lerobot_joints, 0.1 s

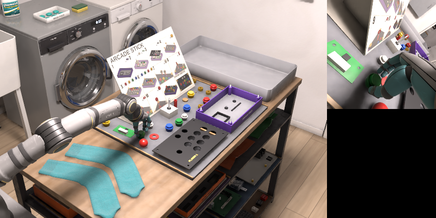R joints 31 59 44 56 -37 40 -1, 688 -73 39, 0 0 -100, 100 10 0, 33, tips 13 15 104, 17 62 106, 4 61 105. Torso joints 500. Base. Camera -284 -967 1023, 65 52 -55, 63 -77 1
{"j1.pos": 31.1, "j2.pos": 59.4, "j3.pos": 43.6, "j4.pos": 56.0, "j5.pos": -37.0, "j6.pos": 39.8, "j7.pos": -1.1, "grip.pos": 41, "thumb_x.pos": 13.0, "thumb_y.pos": 15.4, "thumb_z.pos": 104.5, "index_x.pos": 17.1, "index_y.pos": 61.8, "index_z.pos": 105.7, "middle_x.pos": 3.8, "middle_y.pos": 60.9, "middle_z.pos": 105.2, "t1.pos": 500.0, "forward.pos": 0.0, "left.pos": 0.0, "turn_left.pos": 0.0}

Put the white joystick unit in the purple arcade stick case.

{"j1.pos": 31.1, "j2.pos": 59.4, "j3.pos": 43.6, "j4.pos": 56.0, "j5.pos": -37.0, "j6.pos": 39.8, "j7.pos": -1.1, "grip.pos": 42, "thumb_x.pos": 13.0, "thumb_y.pos": 15.8, "thumb_z.pos": 104.5, "index_x.pos": 18.1, "index_y.pos": 62.7, "index_z.pos": 105.7, "middle_x.pos": 3.9, "middle_y.pos": 62.2, "middle_z.pos": 105.3, "t1.pos": 500.0, "forward.pos": 0.1, "left.pos": 0.2, "turn_left.pos": 0.0}
